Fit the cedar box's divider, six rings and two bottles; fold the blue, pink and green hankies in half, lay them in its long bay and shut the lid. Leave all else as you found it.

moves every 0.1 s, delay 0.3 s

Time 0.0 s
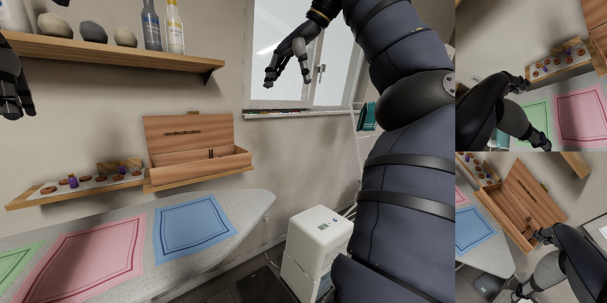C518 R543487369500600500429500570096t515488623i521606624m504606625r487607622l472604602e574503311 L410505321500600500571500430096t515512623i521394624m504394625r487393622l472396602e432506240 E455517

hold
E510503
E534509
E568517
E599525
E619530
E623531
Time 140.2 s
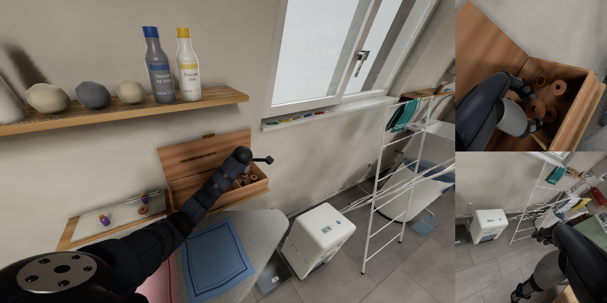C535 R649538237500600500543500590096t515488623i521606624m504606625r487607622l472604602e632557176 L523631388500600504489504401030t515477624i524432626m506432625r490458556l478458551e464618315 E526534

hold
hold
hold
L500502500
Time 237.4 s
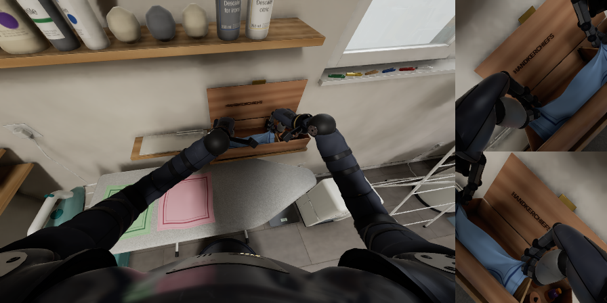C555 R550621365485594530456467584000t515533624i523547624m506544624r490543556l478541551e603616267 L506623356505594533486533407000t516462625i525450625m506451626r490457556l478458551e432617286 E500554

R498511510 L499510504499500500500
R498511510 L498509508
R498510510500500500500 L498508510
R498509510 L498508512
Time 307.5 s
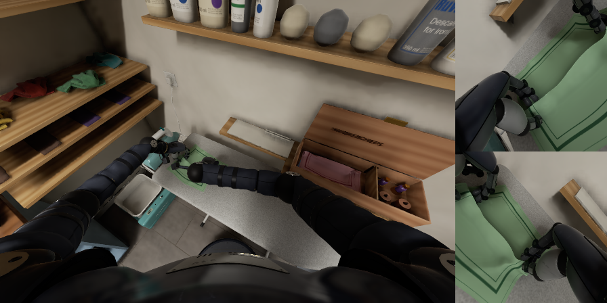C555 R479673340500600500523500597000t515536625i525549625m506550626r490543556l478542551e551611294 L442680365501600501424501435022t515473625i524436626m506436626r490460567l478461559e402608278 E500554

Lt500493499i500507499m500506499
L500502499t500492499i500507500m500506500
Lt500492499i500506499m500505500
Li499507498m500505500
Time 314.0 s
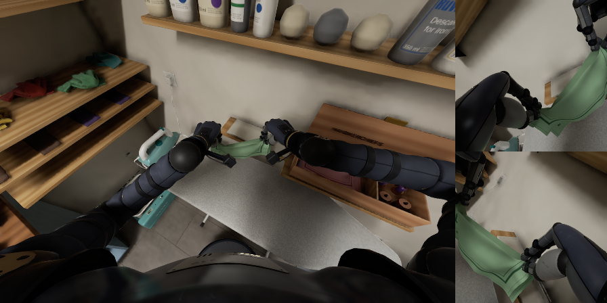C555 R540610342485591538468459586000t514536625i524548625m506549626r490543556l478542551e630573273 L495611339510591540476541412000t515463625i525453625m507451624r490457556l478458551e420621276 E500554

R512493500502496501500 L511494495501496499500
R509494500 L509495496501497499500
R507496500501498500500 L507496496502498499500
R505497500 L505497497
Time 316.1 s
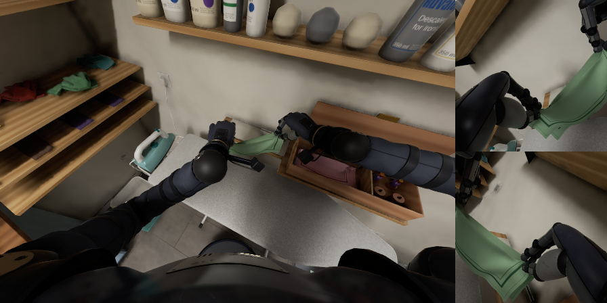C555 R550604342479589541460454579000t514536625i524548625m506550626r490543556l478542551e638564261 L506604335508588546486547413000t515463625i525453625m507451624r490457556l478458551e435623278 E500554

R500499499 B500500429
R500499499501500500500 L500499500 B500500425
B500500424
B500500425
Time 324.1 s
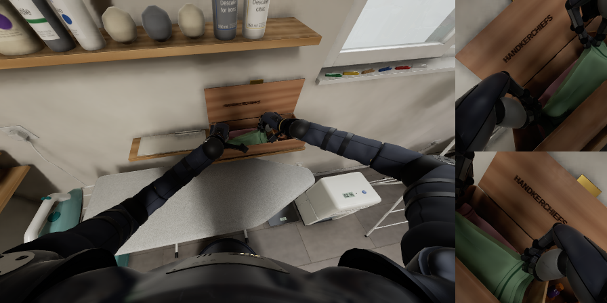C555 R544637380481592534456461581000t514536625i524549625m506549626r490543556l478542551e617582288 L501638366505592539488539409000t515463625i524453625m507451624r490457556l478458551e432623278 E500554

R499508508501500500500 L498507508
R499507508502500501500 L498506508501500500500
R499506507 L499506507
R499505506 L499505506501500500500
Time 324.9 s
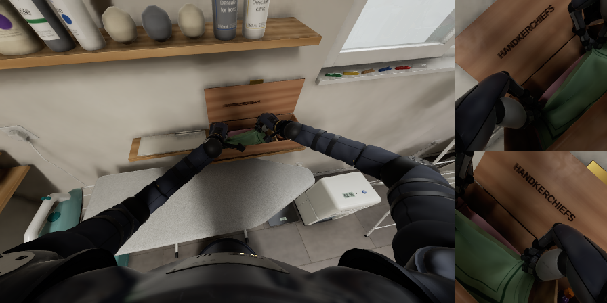C555 R543643386480591537457458580000t514536625i524549625m506549626r490543556l478542551e612586291 L499644373505591542488542410000t515463625i524453625m507451624r490457556l478458551e433622279 E500554

hold
hold
hold
hold
R500500501501500500500
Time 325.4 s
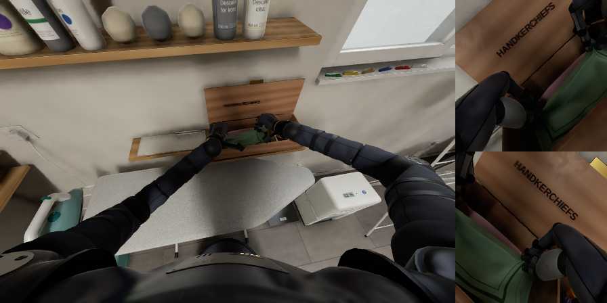C555 R543644387480591537457458580000t514536625i524549625m506549626r490543556l478542551e611587291 L499644374505591542488542410000t515463625i525453625m507451624r490457556l478458551e433622279 E500554

R500500502501500501500 L500500501
R499501502502500501500 L500501502
R499501503502500501500 L500500502
R499501504502500501500 L500500502
R500501505503500502500 L500500503
R500502504503500502500 L499501503
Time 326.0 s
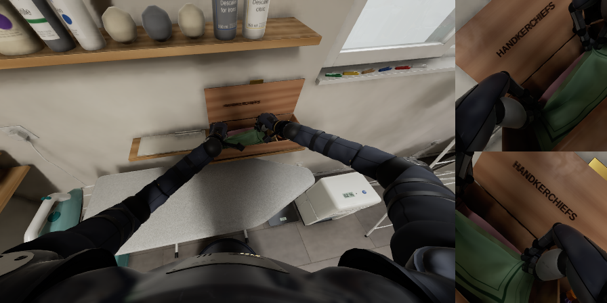C555 R542644388479590539457456579000t514536625i524549625m506549626r490543556l478542551e610589290 L499644375505591542488542410000t515463625i524453625m507451624r490457556l478458551e433622279 E500554

R500501505503500501500 L500501503
R499501504503500501500 L500500502
R499501504502500501500 L500500502
R499501503502500501500 L499500502
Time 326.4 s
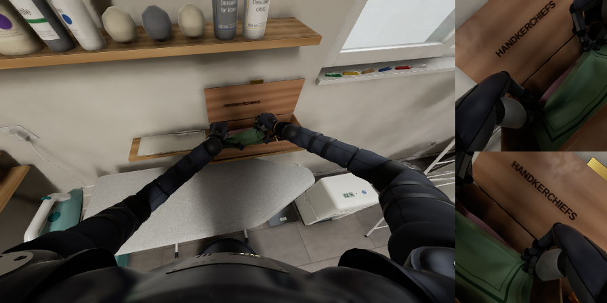C555 R542645390477588542458452577000t514536625i524549625m506549626r490543556l478542551e609591290 L499645376505591542488542410000t515463625i525453625m507451624r490457556l478458551e434622280 E500554

R500500502
R500501501
L500500500
hold
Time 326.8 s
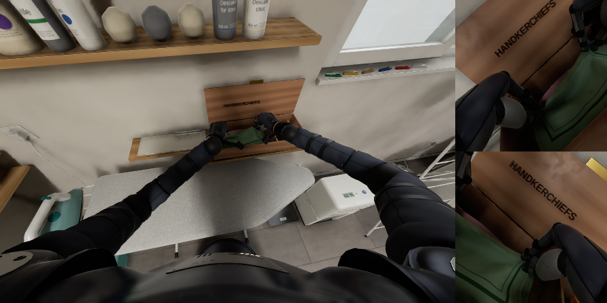C555 R542645392476586545459449575000t514535625i524549625m506549626r490543556l478542551e607594289 L499645377505591542488542410000t515463625i525453625m507451624r490457556l478458551e434622281 E500554

hold
Lm499503499
R500500499t501510497i499499499m500500498r500499502l501499501 Lt501491497i499500500m499499500r500501502l501500501
Rt501500499i501511502m500509500r500498506l501499503 Lt500501499i500489502m500490501r500501503l501502505
Rt501493499i499511500m500515500l501498507 Lt500508499i500488500m500484501r500502508l501503506
Rt500490499i500516500m500514500 Lt501511500i501484501m500486501r500501505l501502506
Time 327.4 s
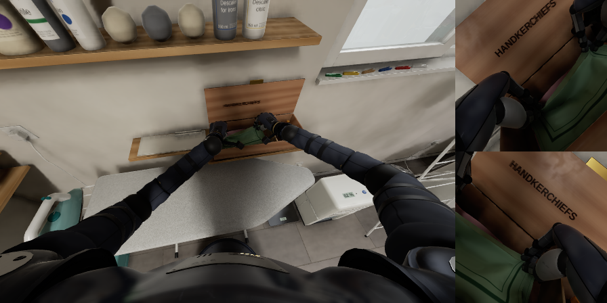C555 R542645392476586545459449575000t514536625i524549625m506550625r490542556l478542551e607594289 L499645377505591542488542410000t515463625i524452625m506451624r490458556l478458551e434622281 E500554

Rt500492500i499510499m500508500r500500502l500499504 Lt500508500i500487500
Rt500497500i500505500r500500502 Li499493499r500500502
Rr500500502l500500501 Li499498499l500500502
Rr500500502l500500501 Lr500500502
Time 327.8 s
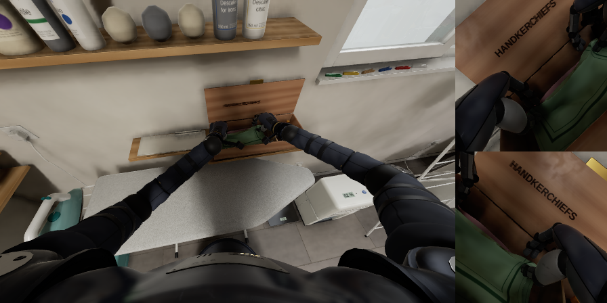C555 R542645392476586545459449575022t515528624i524565626m506565625r490541562l479540558e607594289 L499645377505591542488542410022t515472624i525436626m506434626r490459563l479461558e434622281 E500554

Rr500500502 Lr500500502
Rm500502501
R500499499
R500499498
R500500498
hold
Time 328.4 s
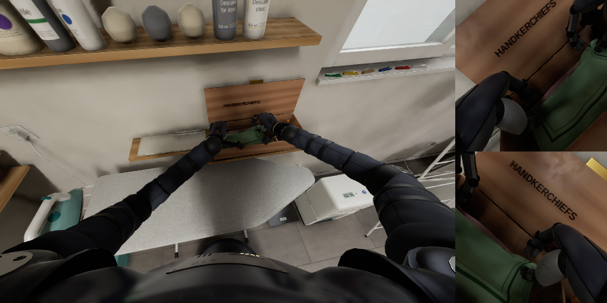C555 R542645392476586545459449575023t515528624i524566626m506565625r490541565l479539559e607594289 L499645377505591542488542410023t515472624i524434625m506434626r490459566l479461560e434622281 E500554

R501500498m500499499
hold
R500498499 L500498500
R500496500 L500496500e497497503
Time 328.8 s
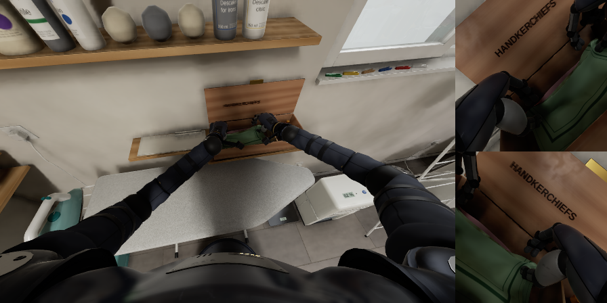C555 R542645391476586545459449575024t515528624i524566626m506567626r490541565l479539559e608594288 L499645377505591542488542410024t515472624i524434625m506434626r490459566l479461560e434622281 E500554

R500494500499500500500 L499494500
R500492500498500500500 L499492500
R500489499498500499500 L500490500
R500488497498500499500 L500489500499500500500
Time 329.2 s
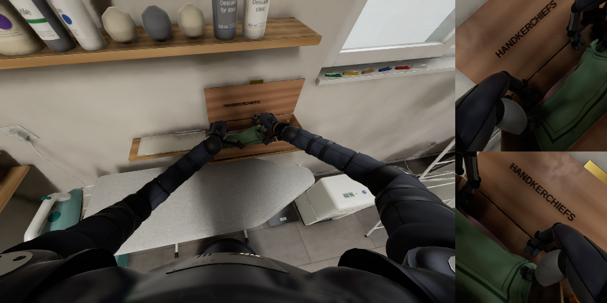C555 R542644391476586545459449576023t515528624i524566626m506566625r490541565l479539559e609593289 L499644377505591542488542410024t515472624i524434625m506434626r490459566l479461560e433621282 E500554

R501487496498500499500 L500487499
R501485496497500498500 L500485499499500500500
R501484495497500498500 L500483498498500500500
R501482494497500498500e509477504 L500483497497500500500
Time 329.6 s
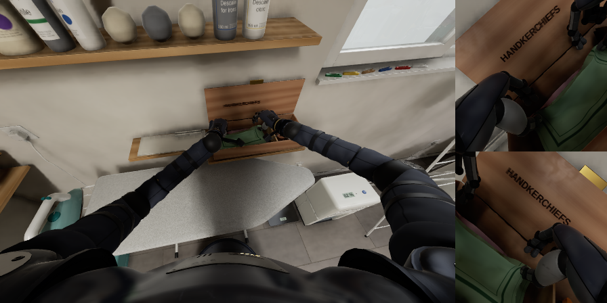C555 R542640390477587543459451577023t515528624i524566626m506566625r490541565l479539559e611588290 L499639377505591541488541410024t515472624i524434625m506434626r490459566l479461560e433620283 E500554

R501483492497500498500 L501483496
R502483491497500499500 L501483496498500501500
R501484491497499499500 L501484495498500501500
R501485492498500499500 L501485495498500500500
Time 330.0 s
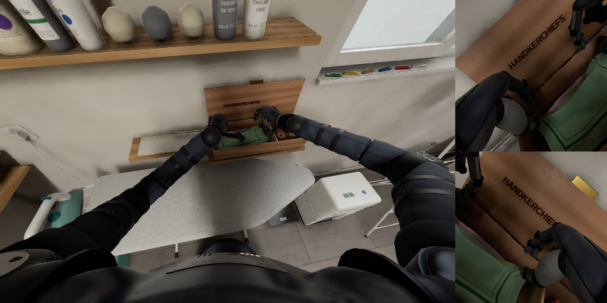C555 R543632388479590539457456579023t515528624i524566626m506566625r490541565l479539559e615579291 L499632376505592538488539409024t515472624i524434625m506434626r490459566l479461560e433618285 E500554

R501488492498500499500 L501487495498500500500
R501489493498500499500 L501490496
R501490495498500499500 L501492496499500500500e498496504
R500493495 L500493497
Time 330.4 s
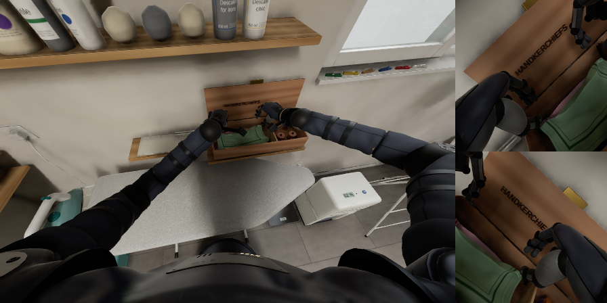C555 R543626384481591536457459581023t515528624i524566626m506566625r490541565l479539559e618573291 L499625374505593536488536408024t515472624i524434625m506434626r490459566l479461560e433617287 E500554

R501494497 L500494498499500500500
R501496498499500500500 L500495498
R500498498
hold
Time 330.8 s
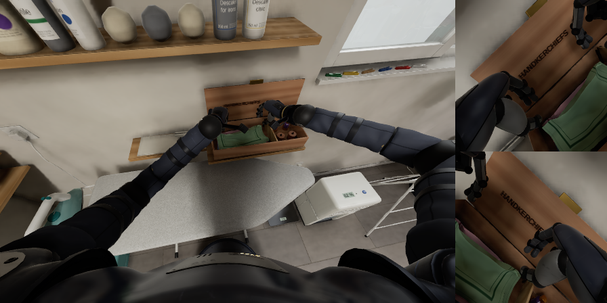C555 R544623382482592534456462581023t515528624i524566626m506566625r490541565l479539559e619571290 L500623372505594535488535407024t515472624i524434625m506434626r490459566l479461560e433616289 E500554

hold
L500500500
Lt500501500i500499500m500499500
R501498501501500500500 L498500498
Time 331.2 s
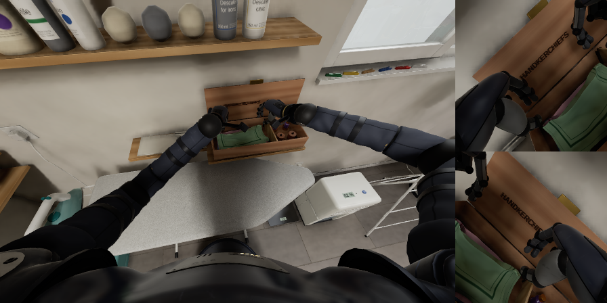C555 R544621381482593533456462582023t515528624i524566626m506566625r490541565l479539559e620570290 L500621372505594534488534407024t515472624i524434625m506434626r490459566l479461560e433615289 E500554

R501496502502501500500 L495501495501500500500t500503500i500497500m500497500
R502494502503502501500 L492501492502500500500
R502493502504502502500 L489501491502500500500t500504500i500496500m500497500
R503492503505502502500 L486502489502500500500t500504500i500497500m500497500
R503490503506503502500 L485502487503501500500i500497500m500497500
R504488504507504503500 L482503484504501499500t500505500i500495500m500495500
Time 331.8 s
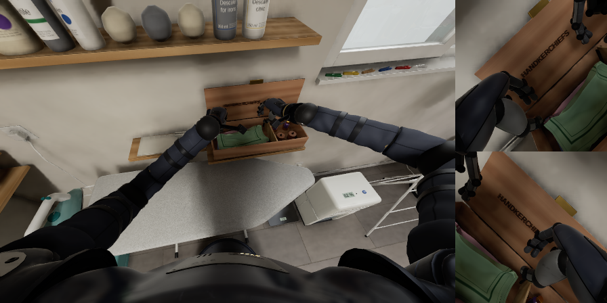C555 R545620382482591536458459581023t515528624i524566626m506566625r490541565l479539559e620571289 L497622369505593536488536408029t515475624i524431625m506431626r490459566l479461560e429617286 E500554

R505487505508504504500 L479502482504500499500i500497500
R505485506509505504500 L476503480505500500500t501508500i500492500m500492500
R505484507510505504500 L475503479505500500500t501503500i500497500m500497500
R505484507510505504500 L475504479505500499500t500509500i500491500m500491500
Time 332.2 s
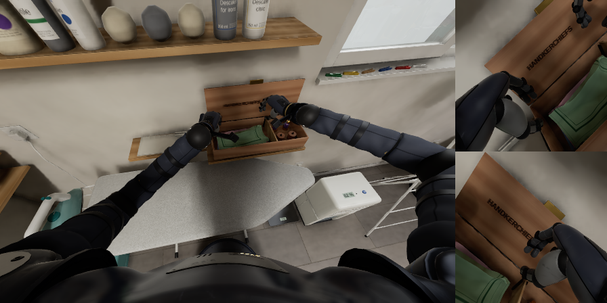C555 R546615383480587544463451579023t515528624i524566626m506566625r490541565l479539559e621575286 L491622364506592540487540409037t514479624i524427625m506427626r490459566l479461560e423619280 E500554

R505484507510505504500 L475504479505501499500t500503500i500497500m500497500e469497471
R505484508510505504500 L475506478505501499500t500510500i500490500m500490500e469494469
R505485509510505504500 L476508478505500499500t500503500i500497500m500498500e472494467
R503487511509505503500 L478511479505500500500t500510500i500491500m500491500
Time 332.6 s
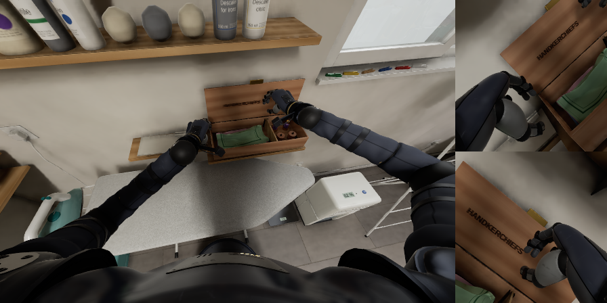C555 R549607387479578559473437573023t515528624i524566626m506566625r490541565l479539559e621583282 L479624355507588547487548413055t515488624i524418626m506418626r490459566l479461560e408620266 E500554

R502489512508505503500e490514502 L481514480505501500500t500504500i500497500m500497500
R501491514508504502500 L484517482504501499500t500510500i500490500m500490500
R501493514508503502500 L485517483504500499500t500504500i500496500m500496500
R500493513507503502500 L487517484504500500500t500508500i500492500m500492500
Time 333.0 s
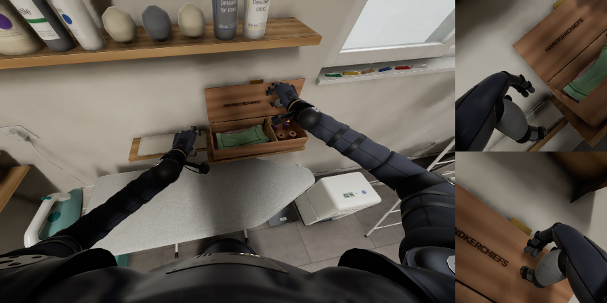C555 R551601392480569570480427566023t515528624i524566626m506566625r490541565l479539559e618589281 L470627347508584553487554417067t515494624i524412626m506412626r490459566l479461560e399618255 E500554

R500494512506503501500 L489516485503500500500
R500494511505502501500 L490514487503500500500t500506499i500494499m500493499
R500495509505502501500 L491512488503501499500t500504499i500496499m500495499
R500495508505502501500 L492511490502501499500t500504499m500496499
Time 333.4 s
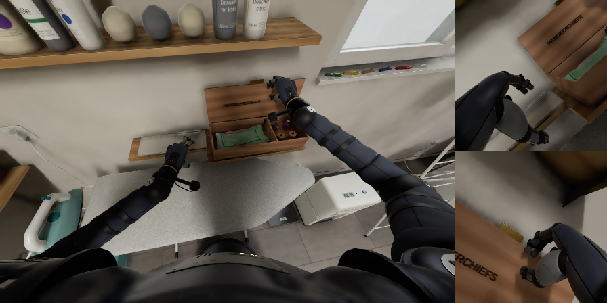C555 R551597398481560578486420558023t515528624i524566626m506566625r490541565l479539559e613595283 L464634339509581558487559420085t515503625i524403626m506404626r490459566l479461560e393616240 E500554

R499496507504502501500 L492510491502500500500i500498499m500497500
R500498506503502501500 L494509493t500502499
R500498505 L496507494501500500500i500498500
R500498504502501500500 L497505495501500500500t500501500m500499500
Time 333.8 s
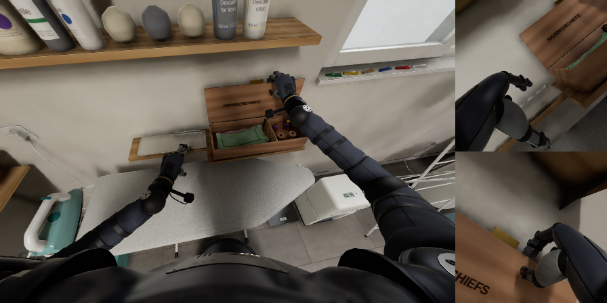C555 R551595402483554583489416553023t515528624i524566626m506566625r490541565l479539559e607600284 L460639334511578561487562423096t515510624i524396625m506396625r490459566l479461560e392614231 E500554

R500498503 L497503497501500500500
R500499501501500501500 L498502498
hold
R500500500500500500500
